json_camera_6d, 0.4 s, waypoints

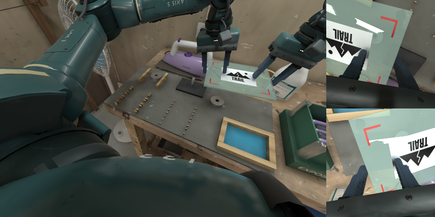R 334 -100 424, -21 57 79, -92 -38 4, 53. L 181 -138 457, 21 67 71, -93 -9 37, 54. Base. Head 36 50. Camera 430, 0 -64 -77
{"right": {"position": [0.334, -0.100, 0.424], "rotation": [-0.323, 0.727, -0.607, -0.924, -0.381, 0.035], "gripper": 0.053}, "left": {"position": [0.181, -0.138, 0.457], "rotation": [-0.313, 0.732, -0.605, -0.926, -0.095, 0.365], "gripper": 0.054}, "base": [0.000, 0.000, 0.000], "head": [0.627, 0.874]}

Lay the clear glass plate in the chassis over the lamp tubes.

{"right": {"position": [0.321, -0.103, 0.424], "rotation": [-0.319, 0.729, -0.605, -0.916, -0.400, 0.001], "gripper": 0.051}, "left": {"position": [0.189, -0.136, 0.451], "rotation": [-0.321, 0.732, -0.602, -0.914, -0.073, 0.398], "gripper": 0.050}, "base": [0.009, -0.069, -0.066], "head": [0.625, 0.874]}
